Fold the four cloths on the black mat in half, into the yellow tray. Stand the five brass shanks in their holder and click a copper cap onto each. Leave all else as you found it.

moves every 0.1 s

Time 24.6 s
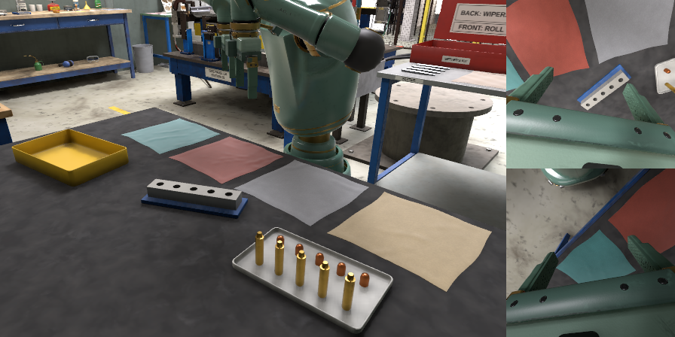C526 R478571578500600500526500403110e447503642 L495562484500600501526501404110e560534465

hold
B501500504
B504502514
R500500500 L500500500 B509504528
B513506543
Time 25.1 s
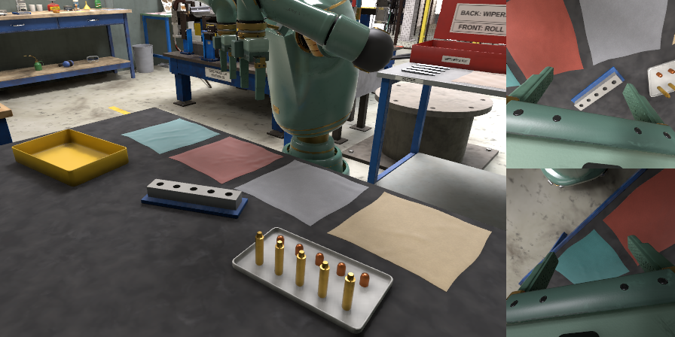C526 R478571572500600500531500405110e444503636 L500562479500600500532500405110e564534464

R500500499 B517507555
B519509565
L501499500 B521510572
B523510576
B523510576
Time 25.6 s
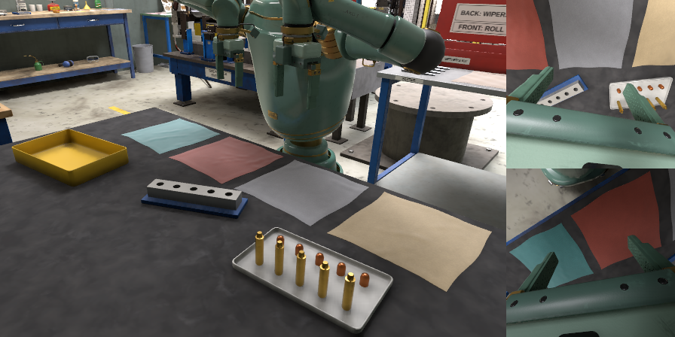C526 R481571544500600500554500416110e433503600 L525562460500600501554501416110e590534461

B522511574
B521510569
B519508561
B515507550
B511505537
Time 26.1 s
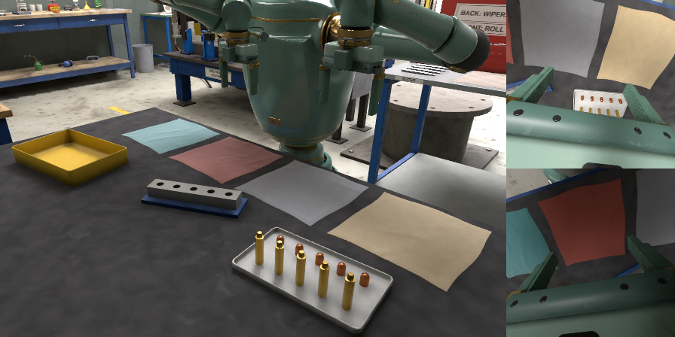C526 R489572521500600500571500430110e431503563 L551562448500600501571501430110e615534464

B507503523
hold
hold
hold
hold
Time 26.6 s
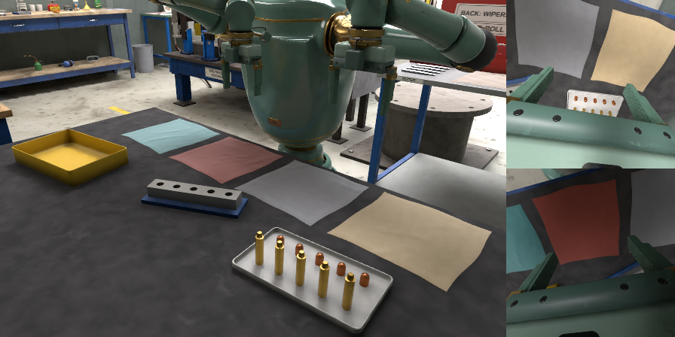C526 R491571519500600500573500432110e431503557 L554562447500600501573501432110e620534465

hold
hold
R499500501500498500500 L498500503500502500500
R498501502500496500495 L495502506500504500495
R496502503500492500500 L490504511500508500500
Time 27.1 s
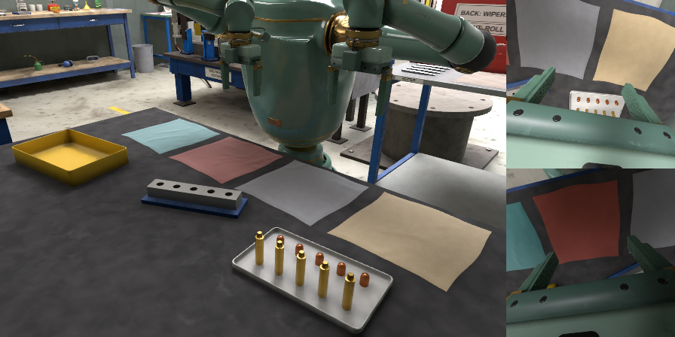C526 R490572519500600500576500435105e430504557 L553563449500600501570501429105e619535465

R494503504500489500492 L485505515500511500496
R493503505500486500500 L481506519500514500500e486504490
R492504505500484500495 L478508522500516500495e484502489
R491504505500483500500 L477508523500517501500e483502489
R491505506500483500495 L477509523501517501495e482503489
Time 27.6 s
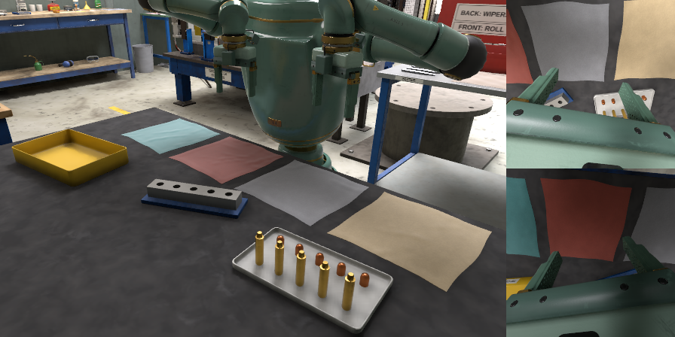C526 R486574521501600500591500458090e426509559 L542567459500600500548500412091e612537460

R491505506500483500500 L477508523501517500500e479501488
R491505506500484500495 L478508523500517500495e477500488
R491505506500484500500 L477508523500517501500e475503488
R491504505500483501495 L477508523500517501496e474502489
R491504505500483501500 L477508523500517500500
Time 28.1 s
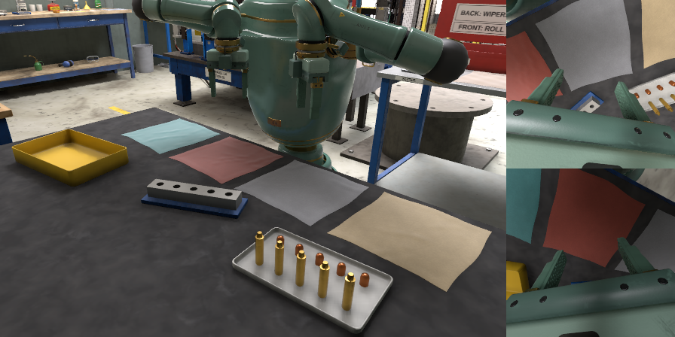C526 R481577524500600500599500487081e421516562 L530571471500600500519500402082e599538453

R491504506500483500496 L478508523500517500495
R491505506500483500500 L477508523501517500500
R491505505500483500495 L477508523501517501495e467503493
R492505506500484500500 L478508523500517501500
R492505506500484500495 L478508523500517501495
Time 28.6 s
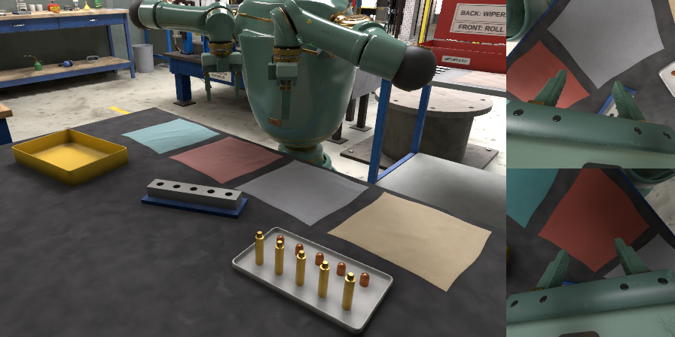C526 R476580527501600500598499518067e416522566 L518576483500600500488500401067e581540449

R491504506500483500500 L477508523500517500500
R491504506500483500495 L477508522500517500495
R491505506500483501500e493515508 L478508523500517500500
R491505505500483501495 L478508523500516501496
R491505505500484500500 L478508523500517501500
